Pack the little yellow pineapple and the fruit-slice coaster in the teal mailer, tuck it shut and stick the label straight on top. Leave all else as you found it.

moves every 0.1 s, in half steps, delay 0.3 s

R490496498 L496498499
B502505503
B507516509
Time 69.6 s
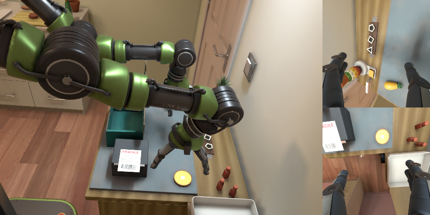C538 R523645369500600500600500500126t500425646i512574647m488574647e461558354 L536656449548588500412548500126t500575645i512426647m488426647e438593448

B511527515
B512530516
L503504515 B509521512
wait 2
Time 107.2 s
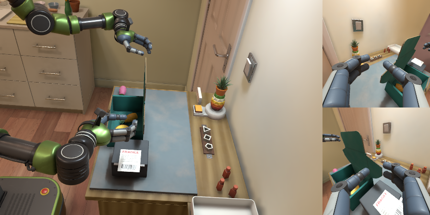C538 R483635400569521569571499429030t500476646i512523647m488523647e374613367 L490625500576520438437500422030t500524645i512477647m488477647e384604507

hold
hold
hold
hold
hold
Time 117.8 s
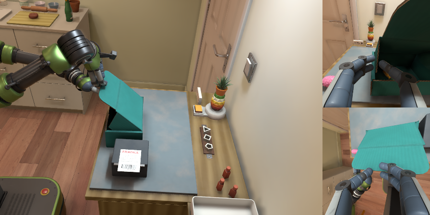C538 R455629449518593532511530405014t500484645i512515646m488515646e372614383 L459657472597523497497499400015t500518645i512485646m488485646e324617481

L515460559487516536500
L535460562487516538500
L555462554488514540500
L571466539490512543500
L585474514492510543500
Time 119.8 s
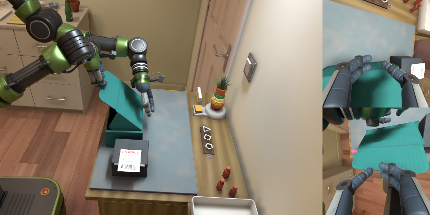C538 R454629448518593532511530405014t500484646i512515646m488515646e371614383 L499661442526591467496467406021t500520645i512482646m488482646e401596480

hold
hold
hold
hold
hold
R498500500
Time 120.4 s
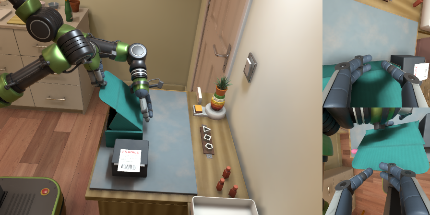C538 R454630449518593532511530405014t500484645i512515646m488515646e371614383 L498664441526591467496467406021t500520645i512482646m488482646e400597480

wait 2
R492512500501500488500 L500500500
R485526501502500476500 L502502500
R478540499502500467500
R476548498501500463500t500500501
R478554499501500461500 L496502501499500498500t500500501m500500501
R484558498501500459500t500501501 L494502501499500494500
R493562496501502459500 L492504500500500490500
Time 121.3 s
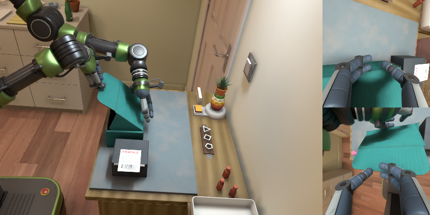C538 R452634449531589533515530406014t500483645i512515646m488515646e360617380 L498664441526591467496467406020t500520645i512482646m488482646e401596480

R503564497500502459500m500501501 L492506500501500486500m500499500
R513562499500502459500t500503500 L490506498500500484500m500499500
R518558500500502459500i500502501m500502501 L490506500500498482500
R522552501501500459500t500502499m500503501 L490504500499498477500
R525548500501500461500t500500499i500504502 L490504500500500473500m500498500
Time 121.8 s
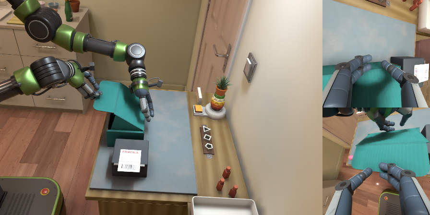C538 R449646449556575535524525406014t500482646i512513645m488513646e345618373 L499663441533589468492468405020t500520646i512482646m488483647e397599480

R529542501501500463500i500504503m500502501 L490504500499500471500
R531534501501502469500t500499500i500505503 L490504498499500469500
R535522500502502476500i500506503 L490504498501500463500m500497501
R535514500500500484500 L490502498500500459500
R525508500i500506502m500499499 L488500499500500455500m500497501
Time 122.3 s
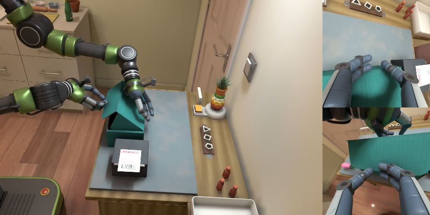C538 R454656449574557535530519406012t500485645i512512645m488515647e343618371 L498663441548582468487471405020t500520646i512482646m488483646e389604480

L488500499500498455500m500497501
R500504500i500506502 L486500499500498457500
R492502498i500506502 L486500499500500459500
R481500491i500506502 L486500499501500459500
R472492481 L486502499501498461500
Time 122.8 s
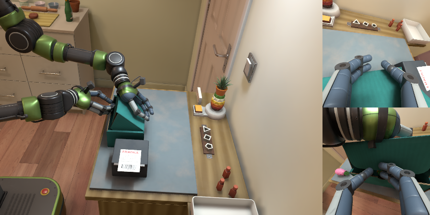C538 R461659449581548535532515406013t500484645i512514646m488515647e346618373 L497662441572562469479478405021t500520646i512482646m488481647e376611481

R458478451i500506502 L486502499501498461500m500501500
R453462423 L486502499501500463500
R479450409i500498499 L488500499502500467500m500502499
R517446413i500496498 L490500500500500473500
R556464439 L494500501500500482500
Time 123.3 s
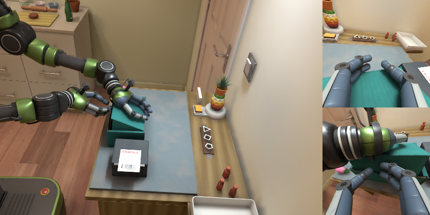C538 R455657443581548535532515406016t500484645i512519648m488515647e337618369 L496662441587540470473486405021t500520646i512482646m488480647e370613481

R571490470i500497499
R555524493
R530546503 L498500500
R505558503
R496556501 L496496499
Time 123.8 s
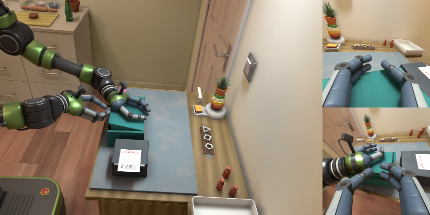C538 R462650429580548535532515406014t500484645i512516647m488515647e341618372 L495661441592527470471491405021t500520646i512482646m488482646e370613481

R492548500 L500490500500500502500
R496536499 L504484501499500506500
L504484501499500506500
Rm500502501 L502490500
R496512501
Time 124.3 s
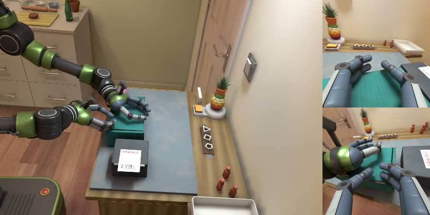C538 R464661430581548535532515406013t500484645i512515646m488514646e343618372 L495661441592527470471491405021t500520646i512482646m488482646e369613481

Rm500503502 L500500500
Rm500504502
R496512501501500502500
hold
Rm500505503 L500500500
L502500500
Rm500506503
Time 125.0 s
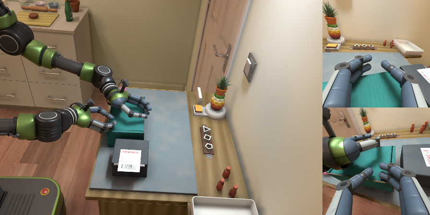C538 R465662429581547535532515406012t500484645i512515646m488513646e344618372 L495659441591529470472489405021t500520646i512482646m488482646e370613481

hold
Rm500507503
hold
Rm500508503
R498500501 L499488506
R498480500 L498470516500500502500
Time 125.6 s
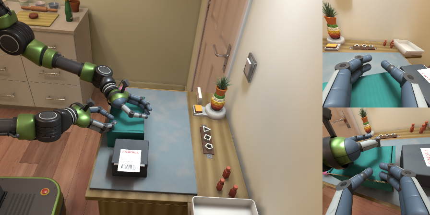C538 R464662429581547535532515406013t500484645i512515646m488513646e344618372 L496660441591529470472489405021t500520646i512482646m488482646e370613481

R499468496497496495500t500497500i500503500m500512503 L496458524500500510500t500494499i500505500m500504500
R500462492491488486500m500508501 L494456527499500522500
R497472485483480475500t500497500m500500499 L488464526496500532500t500494500m500504500
R501482480480476471500m500496498 L484474525497502538500t500495500i500505500m500504500
R505490472478474470500m500495498 L479484526496502542500i500504500m500504500
R508494465478474470500 L479490528496502544500m500504500
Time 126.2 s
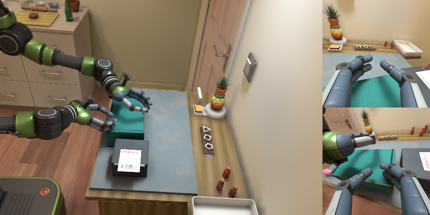C538 R465658429581546536534512407020t500482646i512517646m488523649e343618372 L495654444589534470472487405014t500516645i512485647m488484646e367614482

R510496459480474471500 L477494529496502544500t500497499i500502499m500501499
R509498455480476471500 L475494529496502544500t500494497i500504498m500504498
R510496451479476468500 L475494529498502545500t500499500i500501500m500501500
R511498447478474470500 L473496528498502545500t500497499i500503500m500503500
R511496443478474470500 L475494529496502542500t500495498i500505499m500505499
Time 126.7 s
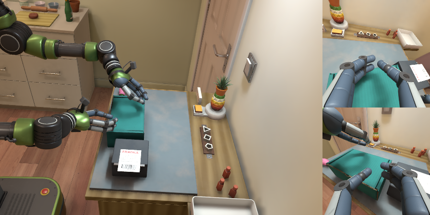C538 R466655422582533546552488416020t500481646i512518647m488518647e345618373 L491651450573560467477476406004t500511645i512490646m488489646e368614484

R514496442478474470500 L475496529496502544500t500492497i500507498m500506498
R512496441478476470500 L477494529496502544500t500504502i500498501m500499501
R514496442478476470500 L477494529498502545500
R512496441480476471500 L477492527498502543500
R512494439478474470500 L477492527498502543500
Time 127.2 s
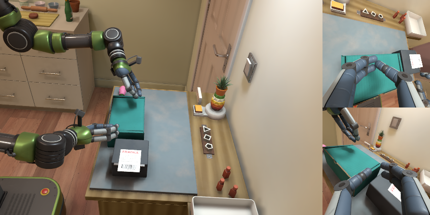C538 R469654409578521559562459433020t500481646i512518647m488518647e353618372 L484651457546581463487465407000t500504643i512495645m488494645e376611487

R512496441478474470500 L477492527496502542500
R514496442478474470500 L479492528496502542500i500499500
R513498444478476470500 L482492523498500534500
R513498446478476470500 L489496512499500520500
R512500449479476468500
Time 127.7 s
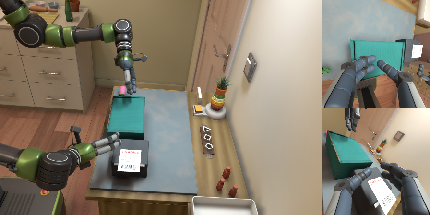C538 R472654396569514571560435454020t500481646i512518647m488518647e364616368 L479649464516590460498460408002t500510646i512491647m488491646e385606490

R512502451481474469500
R512506451478474470500 L498498500
R513510454478474470500
R514512458478476470500
R513516462478476470500
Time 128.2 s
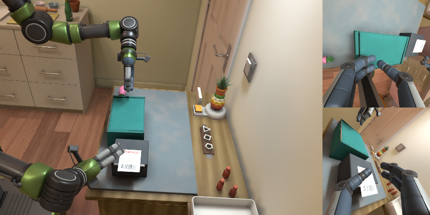C538 R475654384556510582549416477020t500481646i512518647m488518647e374613362 L477649466504591460503459409002t500510646i512491647m488491646e388605491

R513518462478476470500
R513520464478474470500
R514524466479474468500
R514528468479474468500
R513530470478476470500
